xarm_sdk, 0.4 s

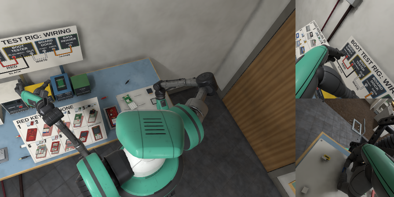R 259 -369 -1, -1 1 -100, -98 21 1, 5, tips 18 32 106, 18 61 108, 6 44 68, -10 40 60, -21 40 54. L 541 239 460, 86 -44 -27, -47 -88 -4, 96, tips 15 12 123, 21 -106 124, 4 -106 125, -13 -107 122, -28 -104 102. Base. Camera -148 215 1326, 36 -36 -86, -56 -82 11
right.set_servo_cartesian([259.2, -368.7, -0.8, 179.2, 0.2, -102.0])
right.set_gripper_position(47)
right.move_thumb(17.7, 31.9, 106.4)
right.move_index(18.0, 60.5, 108.1)
right.move_middle(6.5, 43.8, 67.6)
right.move_ring(-9.6, 40.0, 59.8)
right.move_little(-21.1, 39.8, 54.0)
left.set_servo_cartesian([540.7, 239.0, 459.9, -171.8, -74.4, -35.7])
left.set_gripper_position(850)
left.move_thumb(15.1, 12.0, 123.1)
left.move_index(21.1, -105.6, 124.2)
left.move_middle(4.0, -106.2, 125.3)
left.move_ring(-12.6, -106.9, 121.5)
left.move_little(-28.1, -104.4, 102.2)
base.move(0.0, 0.0, 0.0)

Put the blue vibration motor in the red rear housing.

right.set_servo_cartesian([259.3, -368.7, 9.9, 179.2, 0.2, -102.0])
right.set_gripper_position(0)
right.move_thumb(17.6, 37.0, 103.4)
right.move_index(19.2, 53.4, 104.9)
right.move_middle(6.5, 43.8, 63.1)
right.move_ring(-9.6, 41.0, 56.8)
right.move_little(-21.2, 41.2, 50.9)
